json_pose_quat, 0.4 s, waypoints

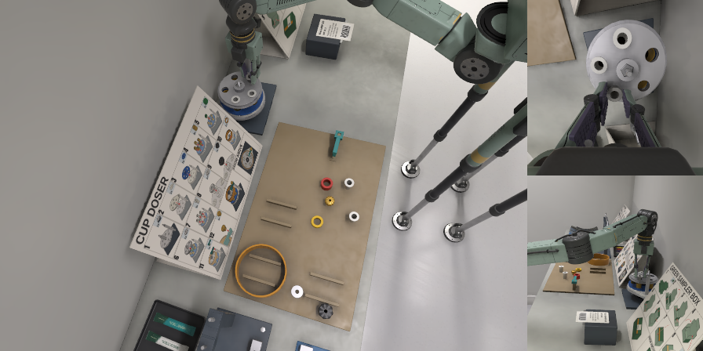R 828 145 145, -1 1 -100, 99 -13 -1, 24. Base. Camera 537 753 961, 17 -35 -92, -95 -29 -7
{"arm": {"position": [0.828, 0.145, 0.145], "rotation": [0.004, -0.751, -0.660, 0.001], "gripper": 0.024}, "base": [0.000, 0.000, 0.000]}

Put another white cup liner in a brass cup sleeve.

{"arm": {"position": [0.828, 0.145, 0.133], "rotation": [0.000, -0.751, -0.660, 0.000], "gripper": 0.015}}
